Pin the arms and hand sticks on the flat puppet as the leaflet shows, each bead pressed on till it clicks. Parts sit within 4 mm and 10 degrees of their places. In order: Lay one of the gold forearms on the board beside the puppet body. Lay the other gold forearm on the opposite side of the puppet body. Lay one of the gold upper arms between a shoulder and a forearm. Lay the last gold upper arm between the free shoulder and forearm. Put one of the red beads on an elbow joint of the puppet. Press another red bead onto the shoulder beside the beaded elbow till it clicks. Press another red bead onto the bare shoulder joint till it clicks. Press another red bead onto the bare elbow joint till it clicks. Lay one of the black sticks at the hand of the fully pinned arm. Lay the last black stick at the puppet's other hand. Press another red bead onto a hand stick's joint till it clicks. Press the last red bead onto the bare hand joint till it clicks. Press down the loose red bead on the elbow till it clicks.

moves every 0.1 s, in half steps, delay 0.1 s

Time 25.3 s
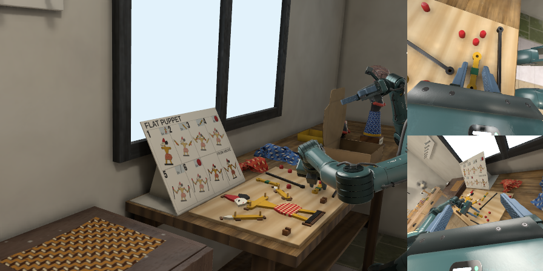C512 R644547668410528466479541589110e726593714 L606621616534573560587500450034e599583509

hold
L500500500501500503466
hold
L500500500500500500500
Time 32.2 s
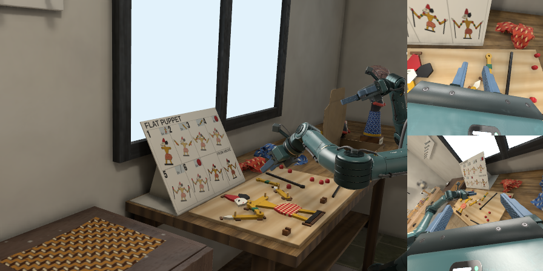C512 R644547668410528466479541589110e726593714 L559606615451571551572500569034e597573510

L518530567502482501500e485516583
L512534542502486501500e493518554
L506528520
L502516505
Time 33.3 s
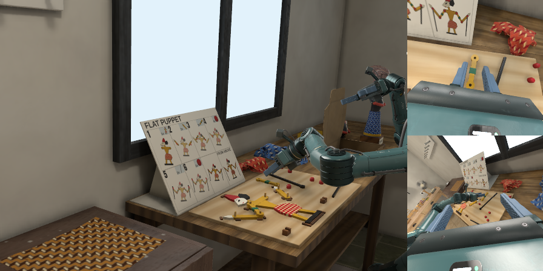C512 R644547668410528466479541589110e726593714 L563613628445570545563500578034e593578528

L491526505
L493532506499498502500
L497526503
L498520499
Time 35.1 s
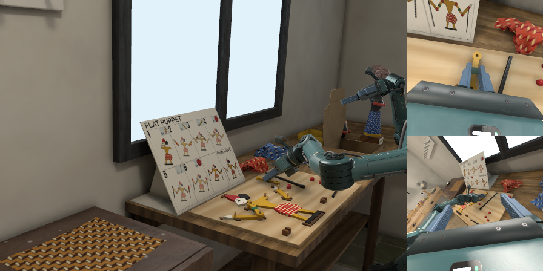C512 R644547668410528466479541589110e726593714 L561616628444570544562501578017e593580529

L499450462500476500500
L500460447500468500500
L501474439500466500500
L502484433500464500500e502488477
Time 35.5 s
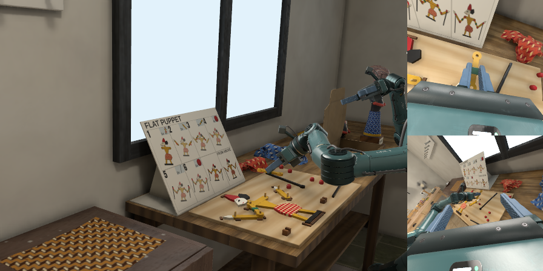C512 R644547668410528466479541589110e726593714 L562608620437570534548500588017e593577527

L501492430500464500500e503488475
L502498428498464499500
L503502431498464499500
L503504431500464500500
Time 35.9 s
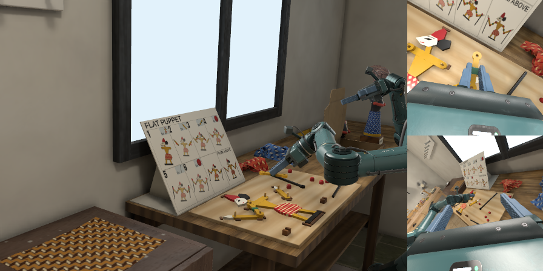C512 R644547668410528466479541589110e726593714 L562607603430570514520500598017e594575521

L503508431500464500500
L503514435501466498500
L503518444501468498500e503494484
L503524460498476499500e501490494
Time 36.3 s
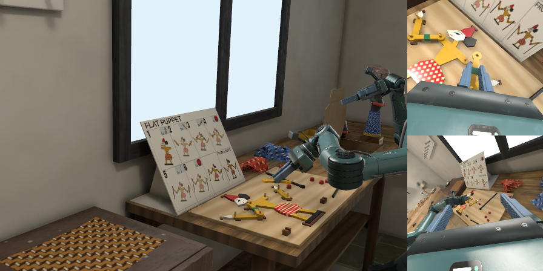C512 R644547668410528466479540589110e726593714 L563609590429570497496499600017e595576516

L502524477498484499500e499492497
L500518489500492500500
hold
hold
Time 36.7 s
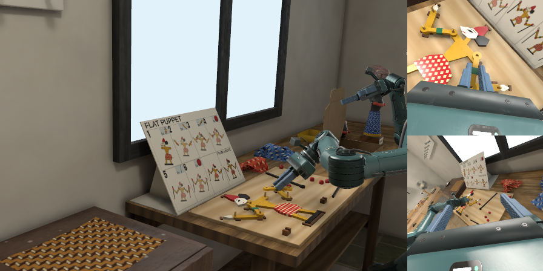C512 R644547668410528466479541589110e726593714 L563613587429570492488500599017e595575516

hold
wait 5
L497506501
L497512503
L497516503498500499500
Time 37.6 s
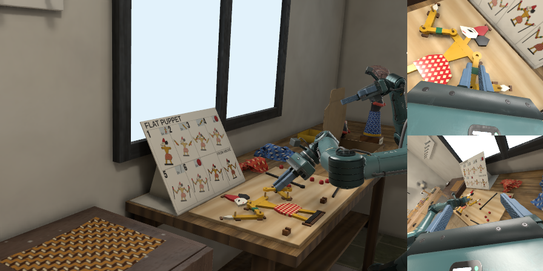C512 R644547668410528466479541589110e726593714 L563614587429570492488500599017e595576516

L497514501
L498514499
L500516500
L500516500
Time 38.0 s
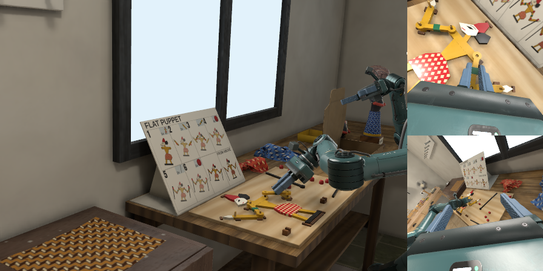C512 R644547668410528466479541589110e726593714 L563617587430570491488501599017e595577517

L500514500
L500508500
hold
hold
L500502500500500500513
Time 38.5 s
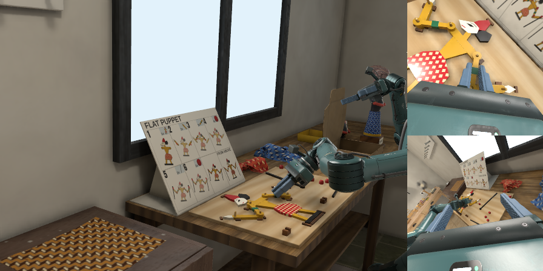C512 R644547668410528466479540589110e726593714 L562619587429570491488500599017e595578517

hold
L500502500
hold
L502488501
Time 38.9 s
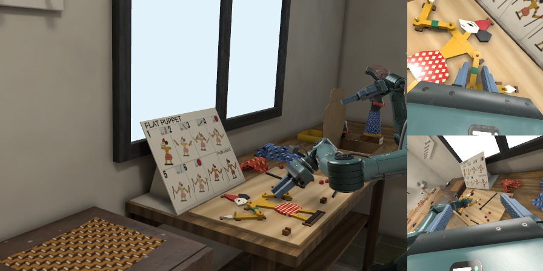C512 R644547668410528466479541589110e726593714 L562619587429570491488500599030e595578517

L501466503
L507448514500506500503
L517442530500518500500
L529450548501528498500
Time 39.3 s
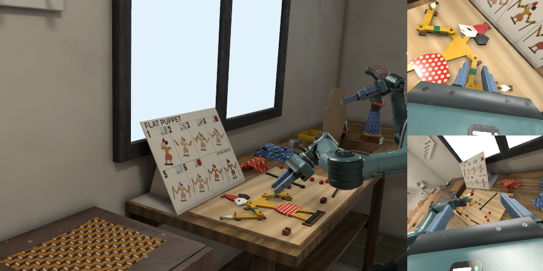C512 R644547668410528466479541589110e726593714 L563613588429570492490500599031e594576517

L538466566501534498500
L543484574501536498500
L545496575500536500500e493494536
L544510572500536500500e495498540
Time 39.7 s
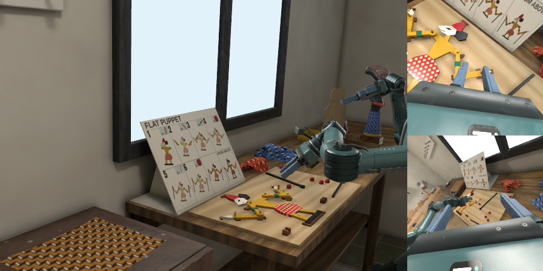C512 R644547668410528466479541589110e726593714 L572605603430571511516500599033e593572524

L540524566501534498500
L531532549501528498500
L517534530501520498500
L509528513500512500500
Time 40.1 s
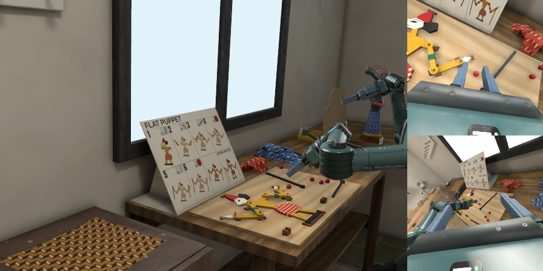C512 R644547668410528466479540589110e726593714 L579610615435571526537500593033e592575529

L503516503500504500500
hold
hold
hold
hold
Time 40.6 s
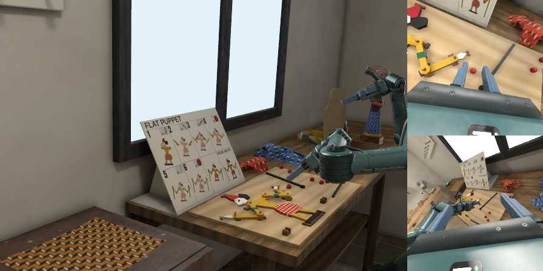C512 R644547668410528466479541589110e726593714 L580613616436571528540500591033e592576529

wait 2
L495514502
L492526503
L494530504
L497526503
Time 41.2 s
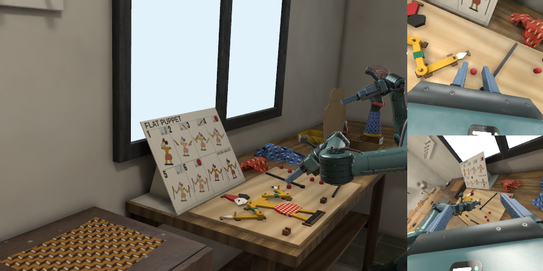C512 R644547668410528466479541589110e726593714 L579617617436571528540500591033e593577529

L497520501
L500514500
L500506500
L500502500
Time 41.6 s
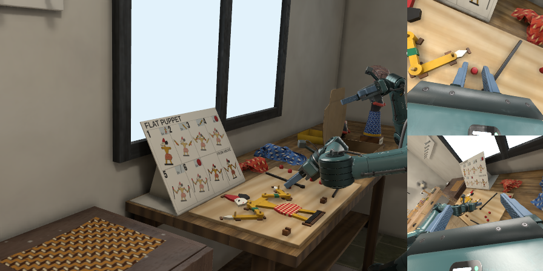C512 R644547668410528466479541589110e726593714 L578620617436571528540500591033e593580529

hold
L500500500499500502467
hold
hold
hold
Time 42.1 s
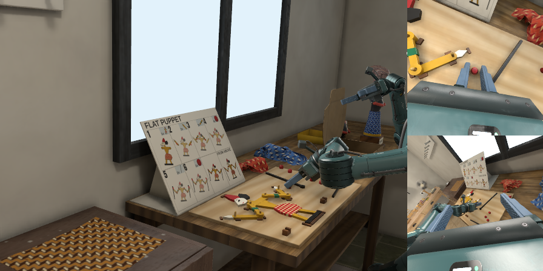C512 R644547668410528466479541589110e726593714 L578621617435571528540501592017e593580529

hold
hold
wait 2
L499478497
L495456491
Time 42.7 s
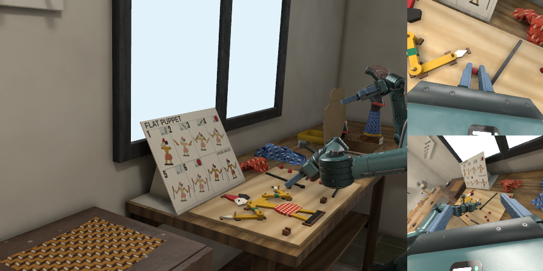C512 R644547668410528466479541589110e726593714 L578620617435571528540501591016e593580529

L485444469e499464462
L474446445500498500500
L467458422
L461476410501496498500
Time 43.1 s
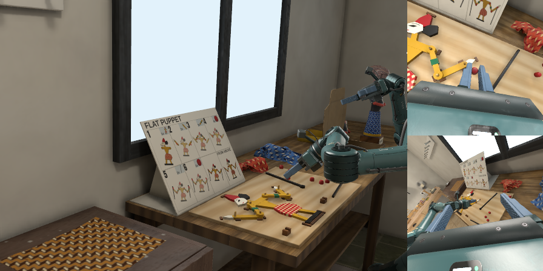C512 R644547668410528466479541589110e726594714 L574608606435571528540500592016e594573517

L458490404
L458496402500496500500
L458498402e551488407
L458500402498496499500e555488413
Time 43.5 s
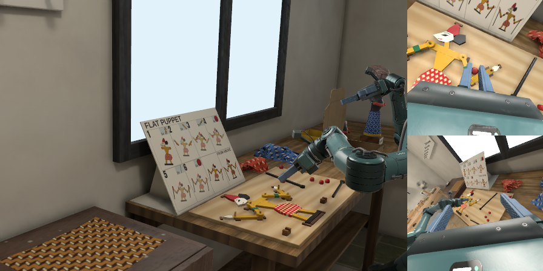C512 R644547668410528466479541589110e726594714 L566607588435571527538500593016e601572501

L458500402e560488415
L458502402500496500500e564492426
L458502404e563490434
L458506404500496500500
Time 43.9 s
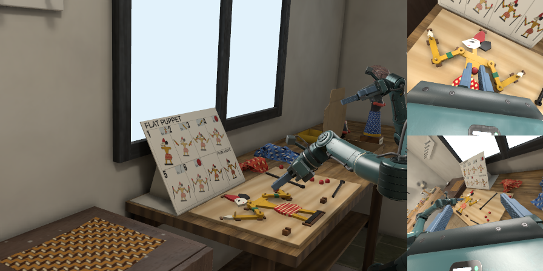C512 R644547668410528466479540589110e726593714 L556607564434571525535500594016e617569480

L460512409
L463516417500498500500
L474524440500498500500
L486528463
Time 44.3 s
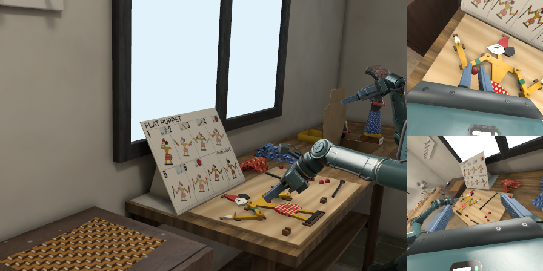C512 R644547668410528466479541589110e726593714 L549610549434571524534500594016e625568473

L494520484
L498508495
hold
hold
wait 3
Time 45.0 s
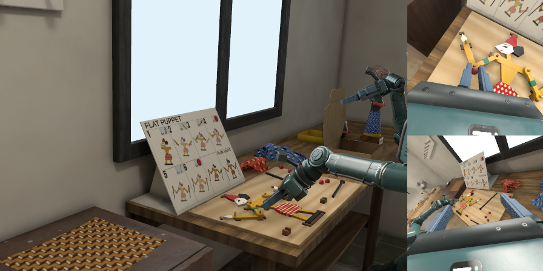C512 R644547668410528466479541589110e726593714 L548613545434571523534500594016e628568471

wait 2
L489500504
L481502507
L480504506499500502500
L484506506
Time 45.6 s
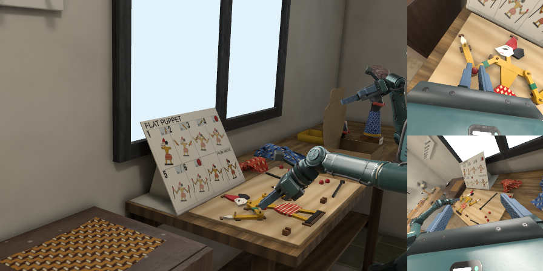C512 R644547668410528466479541589110e726593714 L545613546434571523534500594016e626569472

L490508502
L497512501
L500514500
L500516500
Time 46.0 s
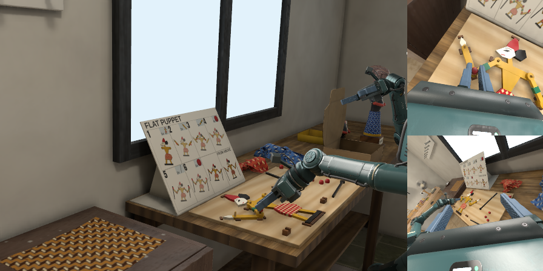C512 R644547668410528466479540589110e726593714 L544615547433571523534501594016e625569473

L500516500
L501518498
L501524498
L501528498
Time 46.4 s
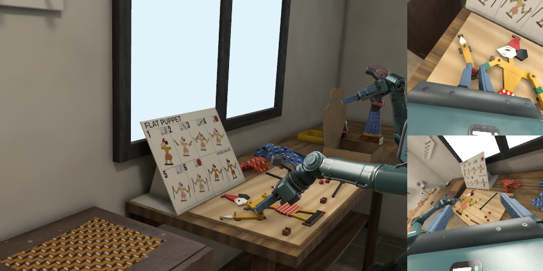C512 R644547668410528466479541589110e726593714 L544616547432570524534501594016e625569473

L501528498498498495500
hold
hold
L500512500499500497500
L500502500500500500500
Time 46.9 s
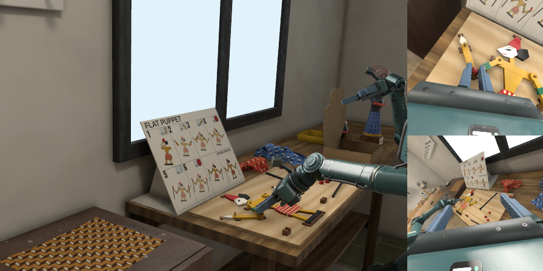C512 R644547668410528466479541589110e726594714 L544617547432569523533501594016e625570473

L500498500
L500496500
hold
hold
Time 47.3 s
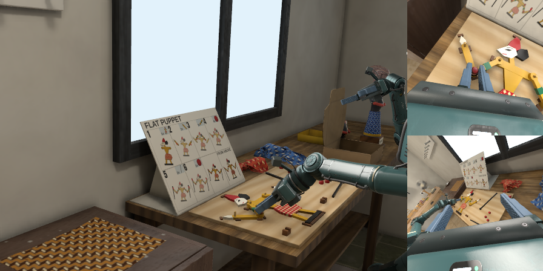C512 R644547668410528466479541589110e726593714 L544617547432570523533501594016e625570473

hold
hold
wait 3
L500504500
L500506500
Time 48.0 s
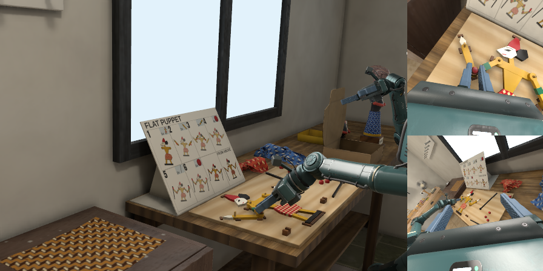C512 R644547668410528466479540589110e726593714 L544617547432569523533501594016e625570473

hold
L500502500500500500513
hold
hold
